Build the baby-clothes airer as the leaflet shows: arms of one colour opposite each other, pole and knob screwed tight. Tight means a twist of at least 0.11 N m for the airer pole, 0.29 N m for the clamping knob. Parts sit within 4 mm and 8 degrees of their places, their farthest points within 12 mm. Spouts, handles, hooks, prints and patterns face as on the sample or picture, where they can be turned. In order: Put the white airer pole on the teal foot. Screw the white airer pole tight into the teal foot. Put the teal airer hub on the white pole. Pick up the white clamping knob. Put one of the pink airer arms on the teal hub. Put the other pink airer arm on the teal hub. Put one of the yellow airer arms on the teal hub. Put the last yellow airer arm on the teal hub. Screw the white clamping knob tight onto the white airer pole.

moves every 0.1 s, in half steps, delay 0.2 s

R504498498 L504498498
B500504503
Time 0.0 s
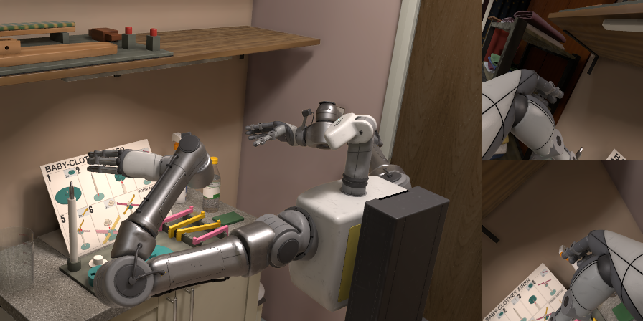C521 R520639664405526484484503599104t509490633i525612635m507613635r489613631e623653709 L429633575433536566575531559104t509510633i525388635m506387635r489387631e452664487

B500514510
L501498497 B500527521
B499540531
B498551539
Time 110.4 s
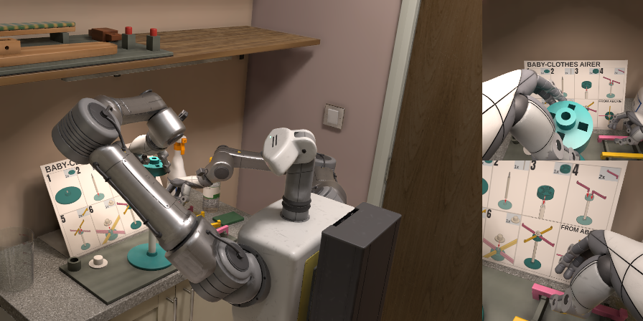C521 R456711667463586466425494566034t515526634i526575635m506576636r489543572e581670677 L448652617520585549593500462074t511495634i526405636m507404635r489454560e431590503

L501534497t501472498
L501530497t501472498
L502522495t501472498
Lt501472498
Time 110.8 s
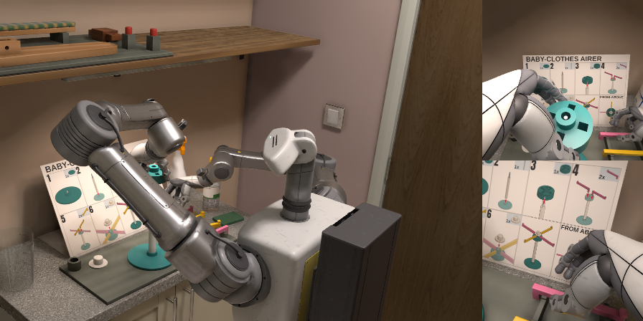C521 R456711667463586466425494566034t515526634i526575635m506576636r489543572e581670677 L448658617520585549593500462074t511495634i526405636m507404635r489454560e430592506

Lt501473498
Lt501473498
Lt501472498
L499500498t500486500i499507500m500507499
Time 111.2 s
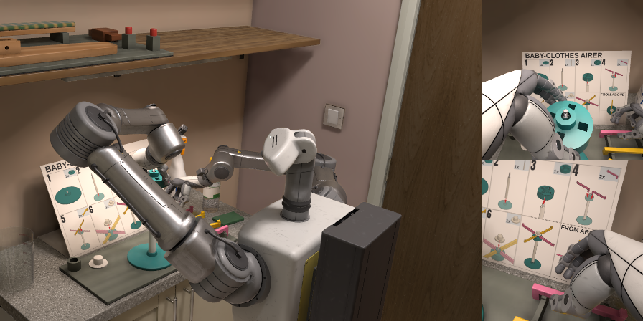C521 R456711667463586466425494566034t515526634i526575635m506576636r489543572e581670677 L448661617520585549593500462074t511495634i526405636m507404635r489454560e429593506

L501500497500494500500t500499500i500500501m500501500e509494509
Lt500501500i500499500m500499500
Li500499500
Lt500501500m500499500
Li500499500m500499500
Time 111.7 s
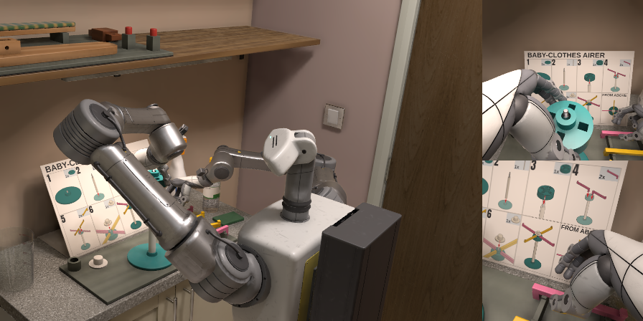C521 R456711667463586466425494566034t515526634i526575635m506576636r489543572e581670677 L448661617518585550594500465079t511498634i526403636m507403635r489454560e431591507

L501488497t499504500i500495500m500495500r500500501
L501470497t499507500i500492500m500492500r500502505
L497464490500498500500t499505500r500501506
L491476478498498501500i499497500r500501506
L481512465r500501506
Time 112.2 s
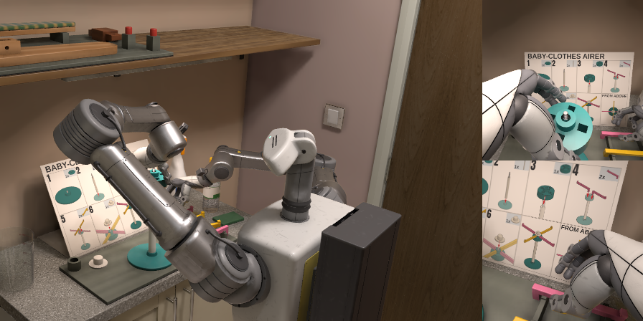C521 R456711667463586466425494566034t515526634i526575635m506576636r489543572e581670677 L448659617518585550594500465087t510501634i526398636m507398636r489454561e431591506

L470556457498498501500t500499500r500501505
L459586457496498502500e470530488
L449594463e468536493
L441592471498498501500e463544493
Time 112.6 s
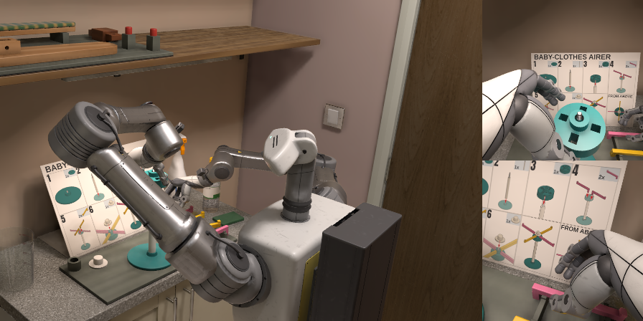C521 R456711667463586466425494566034t515526634i526575635m506576636r489543572e580670677 L443663610517586549594500466092t510503634i525395636m507394635r489456570e427594500

L437590475498498501500e462552494
L431588478e462554494
L430586480498500501500e464554495
L430588483498502501500e465556497
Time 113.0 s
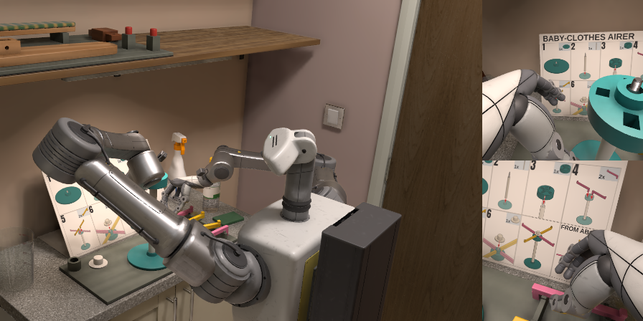C521 R456711667463586466425494566034t515526634i526575635m506576636r489543572e581670677 L432680605516586548594500467092t510503634i525395636m507394635r489456571e422601499

L430588485
L435584485
L442578486498500501500
L459566489
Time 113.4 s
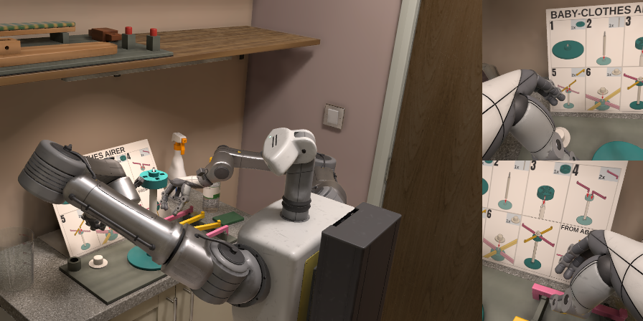C521 R456711667463586466425494566034t515526634i526575635m506576636r489543572e581670677 L416701602517587546594500466092t510503634i525395636m507394635r489456571e413615497

L479550494
L494532496
hold
hold
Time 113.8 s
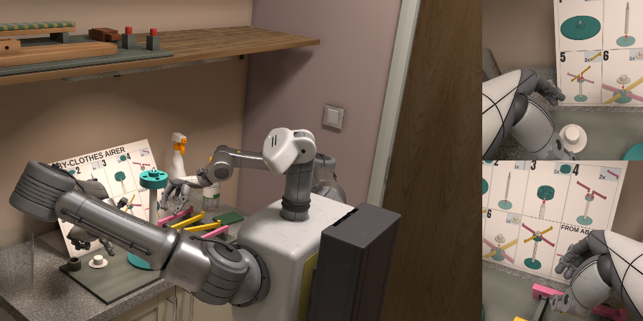C521 R456711667463586466425494566034t515526634i526575635m506576636r489543572e581670677 L409714601517588545594500465092t510503634i525395636m507394635r489456571e410623498

hold
hold
L502502499t500499500m499501500
L501506502t501495500i500504500m499505500
L501510502t501492500i500507500m500508500e500506513
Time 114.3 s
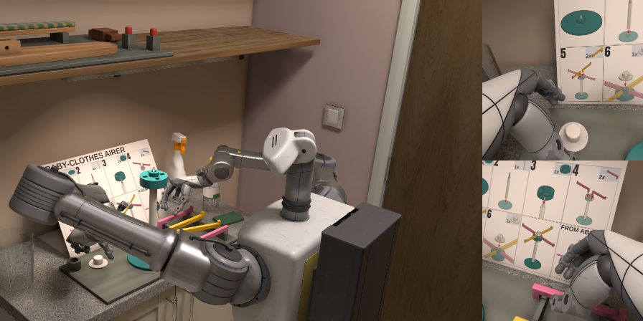C521 R456711667463586466425494566034t515526634i526575635m506576636r489543572e581670677 L409715600517588545594500466092t510503634i525395636m507394635r489456571e410623498

L503514501t502490500i500510500m500511500e499510516
L504516503t502490500i500510500m500511500e497510512
L504518503t502489500i500510500m500511500
L502518504t502489500i500510500m500511500
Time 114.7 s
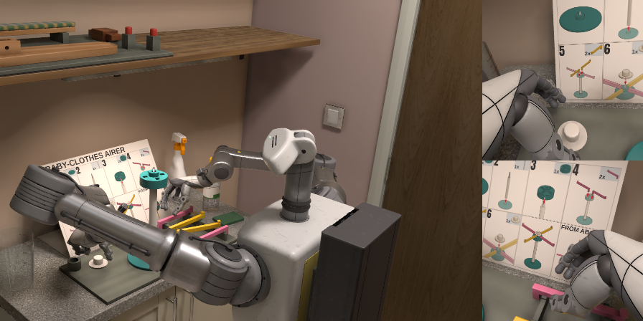C521 R456711667463586466425494566034t515526634i526575635m506576636r489543572e581670677 L409717601517588545594500466074t511494634i525404636m507404635r489456571e410625500

L502516504t502490500i500510500m500511500
L502514504t502491500i500511500m500510500
L503512501t500497500i500505500m500505500
L503508501t500498500i500505499m500504500
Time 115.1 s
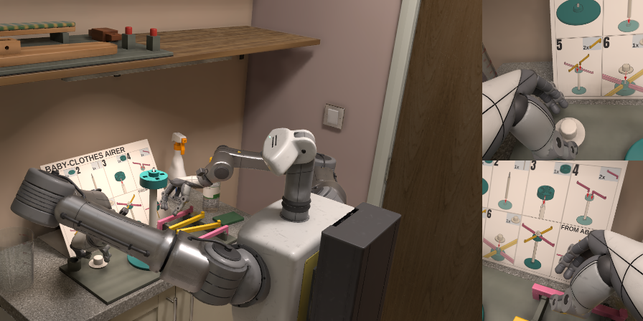C521 R456711667463586466425494566034t515526634i526575635m506576636r489543572e581670677 L409721603517588545594500466048t513481634i525416636m507418635r489456571e409627502

L502506499t500498501
Lt500498500i500503500
Lt501490498i500506499m500506498r500500498
Lt500499500i500500501m500499500r500500501
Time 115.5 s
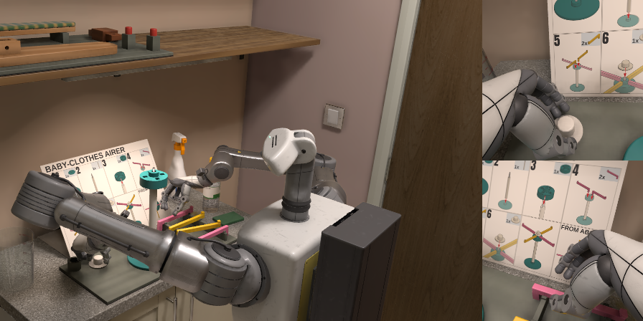C521 R456711667463586466425494566034t515526634i526575635m506576636r489543572e581670677 L410723603517588545594500466040t514478634i525422635m507423635r489456571e409629503

Li500499500m500499500
Lt500502501i500500501m500500501
Lt501496500i500505500m500504501
Lt501494500
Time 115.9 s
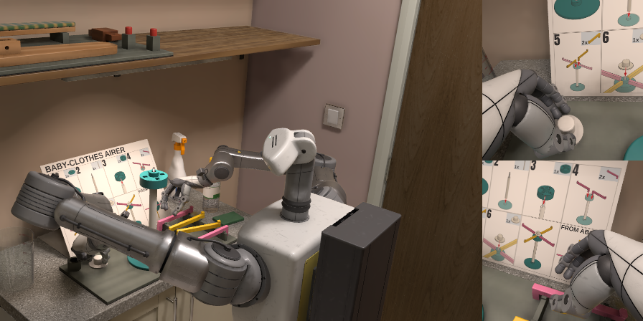C521 R456711667463586466425494566034t515526634i526575635m506576636r489543572e581670677 L410723603517588545594500466034t514475634i525424636m507424635r489456571e409629503

Li500506500m500505500
Lt501496500i500506500m500506500
Lt500501500i500506500m500506500
Li500506500m500506500
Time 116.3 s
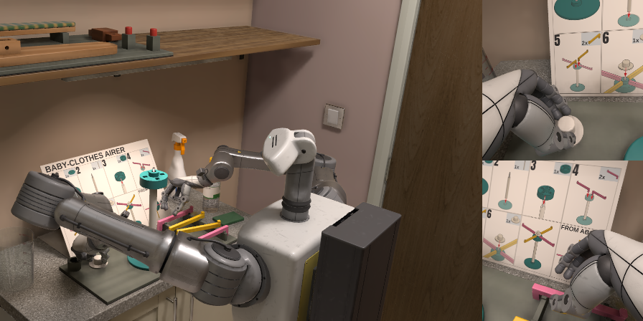C521 R456711667463586466425494566034t515526634i526575635m506576636r489543572e581670677 L410723603517588545594500466026t515471634i525429636m507427636r489456572e409629503

Lt500498499i500502499m500501499
Lt501489497i499504498m500503498r500500499
Lt502480495i499506497m499505497r500500497
L501496497t502483496
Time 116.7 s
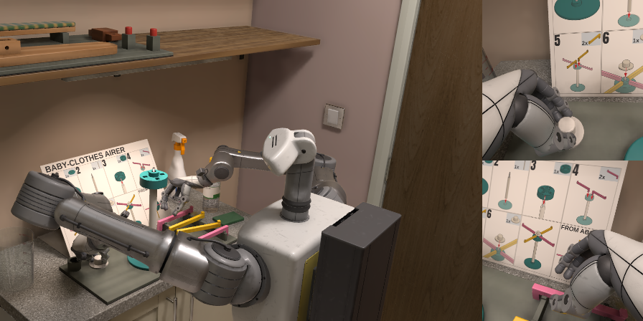C521 R456711667463586466425494566034t515526634i526575635m506576636r489543572e581670677 L410723603517588545594500466023t515472634i526434636m507432635r489456572e409629503

L501482497t501485497i499507498r500500497
L502462495501502502500t501486497i499508498m500506498r500500497
L502440486502504504500t501486497r500500497
L503426474501508506500t501486496r500500497e516446464
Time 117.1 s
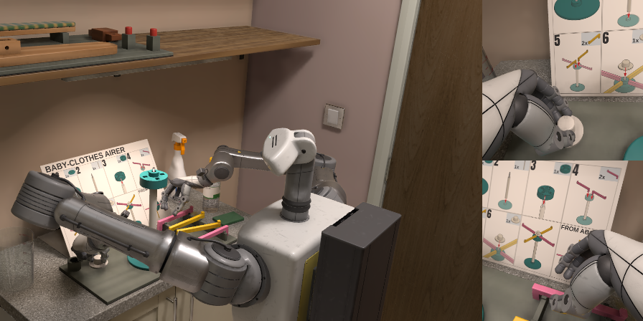C521 R456711667463586466425494566034t515526634i526575635m506576636r489543572e581670677 L410722603517588545594500466020t515469634i526433635m506432635r489456569e409628503

L503416456500516509500t501486496r500499497
L505412442500522513500t501485495i498509497r500499497
L504412431501524515500t501483495i498510497m500508497r500499497
L504410429502524517500t501481494i498511496r500499497
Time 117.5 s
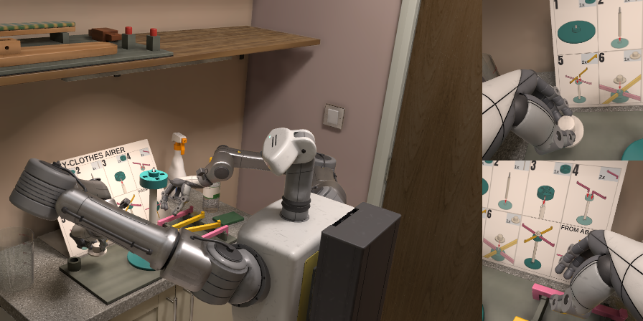C521 R456711667463586466425494566034t515526634i526575635m506576636r489543572e581670677 L410708599515588545592504460020t515469634i526433636m507432635r489456565e412618494

L504412431501524515500t501480494m499509496e541452405
L504412431501524515500t501480494m499509497r500499498e546456402
L505412433503524516500t501480494
L506410430505524515500t501480494m500508497e541500387
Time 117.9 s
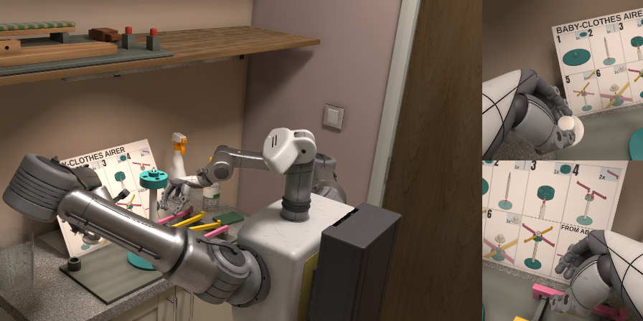C521 R456711667463586466425494566034t515526634i526575635m506576636r489543572e581670677 L411688583512590543581516444019t515469634i526434635m507433635r489454561e421605468

L504412431505524515500t501480494e534532381
L503414432506524513500t501480494e530552383
L503420437506522513500t501480494
L502428444505520511500t501480494
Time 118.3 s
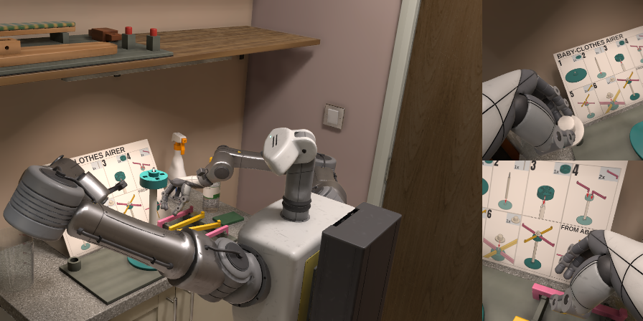C521 R456711667463586466425494566034t515526634i526575635m506576636r489543572e581670677 L412670570508589544569527432019t515469634i526434635m507433635r489454560e429609444

L504446458504516509500t501480494
L502464472504510505500t501480494
L502480486t501480494
L501492493500502500500t501480494
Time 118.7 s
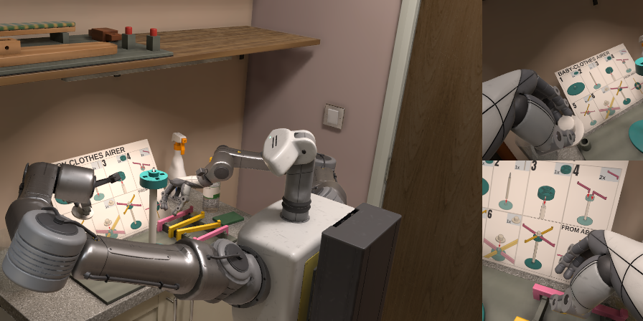C521 R456711667463586466425494566034t515526634i526575635m506576636r489543572e581670677 L412658560507589546559533426019t515469634i526434635m507433635r489454560e433616432

Lt501480494
Lt501480494
Lt501480494
Lt501480494
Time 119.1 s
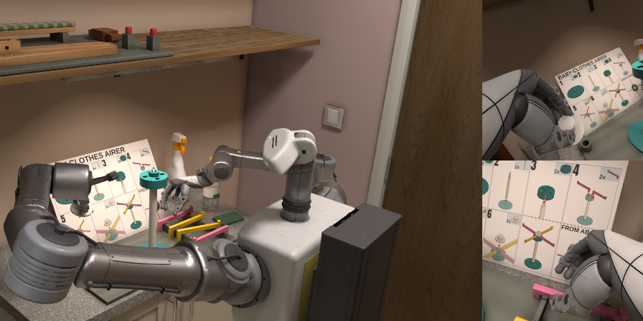C521 R456711667463586466425494566034t515526634i526575635m506576636r489543572e580670677 L412656558508588546556534425019t515469634i526434635m507433635r489454560e434618430

L504500500t501480494
Lt501480494
Lt501480494
Lt501480494
L502498499t501480494
Lt501480494
R502504499t500503500i500497500m500496499 Lt501480494
R502512499t501504500i500496500m500494499 Lt501480494
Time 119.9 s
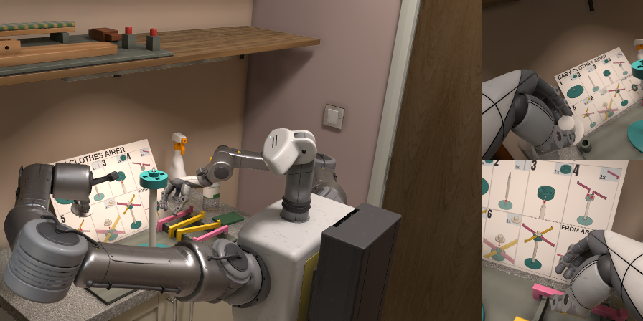C521 R456711667463586466425494566034t515526634i526575635m506576636r489543572e580670677 L412656559508588546557534425019t515469634i526434635m507433635r489454560e434618430

R501522497t501504500i500495500m500494500 Lt501480494
R499530498t499500500i500501500m501500500 Lt501480494
R499530498t501510498i499495499m500496499r500500499 Lt501480494
R502524499t500500501i500499500m500499500r500500499 Lt501480494
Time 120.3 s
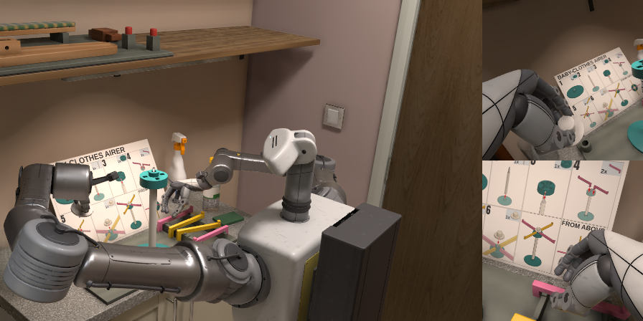C521 R456714667463587466425494566025t515530634i526571635m506570635r489543572e580672677 L412656559508588546557534425019t515469634i526434635m507433635r489454560e434618430

R502514499t500502500m500498500 Lt501480494
R502506499t501513496i499493498m500493497r500500498 Lt501480494
R501500497t500499500i500500501m500501500r500500501 Lt501480494
Ri500501501m500502501r500500501 Lt501480494
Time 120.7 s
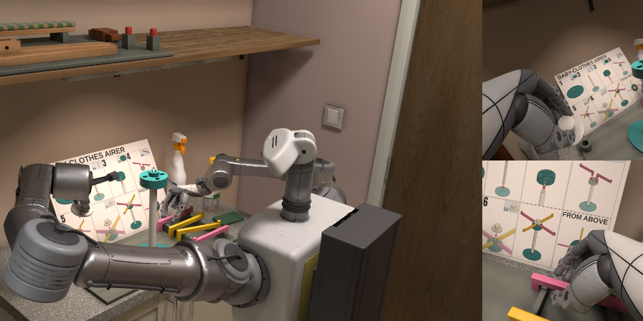C521 R456719667463586466425494566021t516532634i525570635m507569635r489543571e580674677 L412656559508588546557534425019t515469634i526434635m507433635r489454560e434618430

Ri501504501 Lt501480494
Lt501480494
Rt500503500i500495500m500497500 Lt501480494
Rt501505500i500495500m500495500 Lt501480494
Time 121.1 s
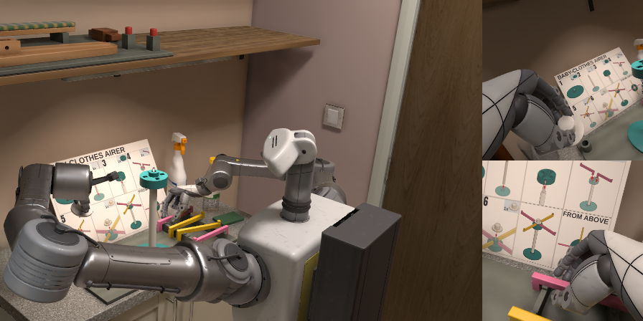C521 R455719667463586466425494566022t515531634i525569635m507570635r489543571e580674677 L412656559508588546557534425019t515469634i526434635m507433635r489454560e434618430

Ri500495500m500495500 Lt501480494
Rt501504500i500494500m500495500 Lt501480494
Rt501504500i500495500m500495500 Lt501480494
Ri500494500m500495500 Lt501480494
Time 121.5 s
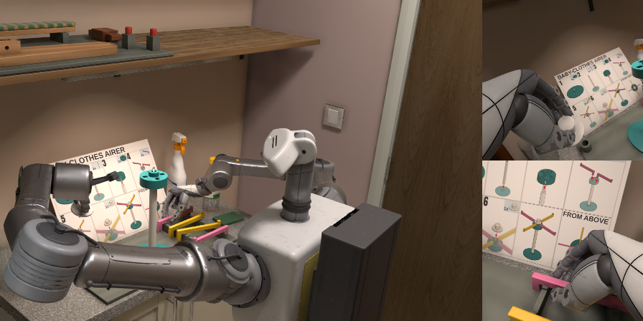C521 R455719667463586466425494566011t516536634i526564636m507564635r489543571e580674677 L412656559508588546557534425019t515469634i526434635m507433635r489454560e434618430

Rt500499500i500499499m500497500 Lt501480494
Rt501507498i499495498m500497498r500500499 Lt501480494
Rt502516494i498492496m499494496r500500497 Lt501480494
Rt502523492i498489496m499491495 Lt501480494
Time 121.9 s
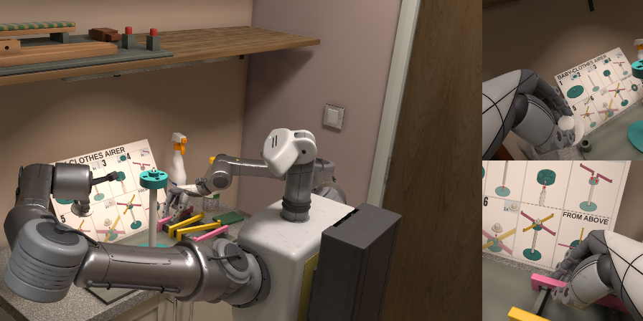C521 R455719667463586466425494566009t516536635i526561636m507561636r489543571e580674677 L412656559508588546557534425019t515469634i526434635m507433635r489454560e434618430

R502490499t502521492r500500497 Lt501480494
R502472499t502520492r500500497 Lt501480494
R503450496t502520493i497489496r500500497 Lt501480494
R504430489500502500500t502520493r500500497 Lt501480494
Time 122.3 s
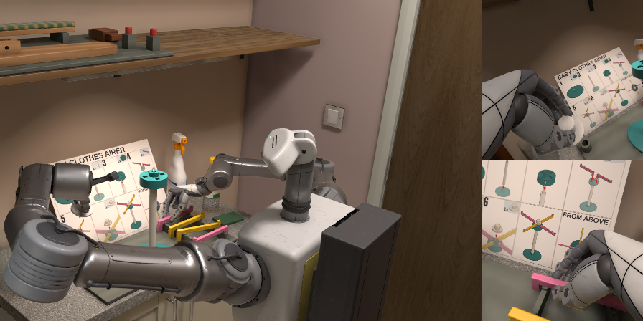C521 R455717667463586466425494566006t517539634i526561635m506561635r489543567e580673677 L412656559508588546557534425019t515469634i526434635m507433635r489454560e434618430

R507412479502506499500t502520493r500501497 Lt501480494
R512404465501508497500t502520493r500501497 Lt501480494
R516400455501510497500t502520493r500501497 Lt501480494
R517398452501512497500t501520493 Lt501480494
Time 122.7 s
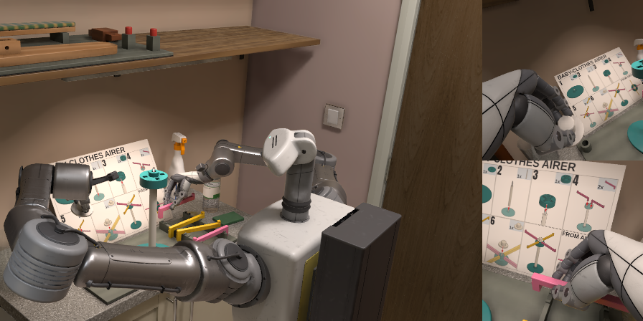C521 R456703664462587468427494568006t517539634i525561636m506561635r489544564e580668678 L412656559508588546557534425019t515469634i526434635m507433635r489454560e434618430

R516400450502512499500t501520493r500501498 Lt501480494
R514400451501512497500t501520493 Lt501480494
R514400451501510497500t501520493r500502499 Lt501480494
R514400451501510497500t501520493 Lt501480494
